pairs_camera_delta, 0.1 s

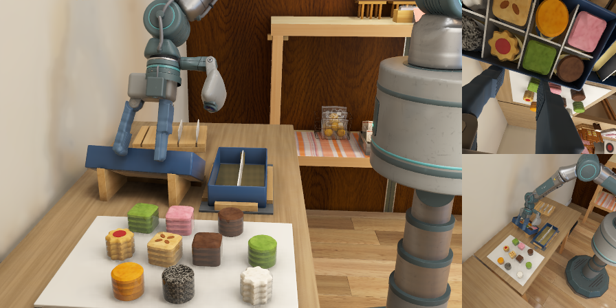R -137 1 888, -7 99 -9, 99 6 -14, 60. Base. Camera 416, 0 -94 -35

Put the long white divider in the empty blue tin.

position x=-3 y=-5 z=+17 rotation rx=+0.0 ry=-1.1 rz=-0.5 | base forward=+0 left=+0 turn_left=+0.0
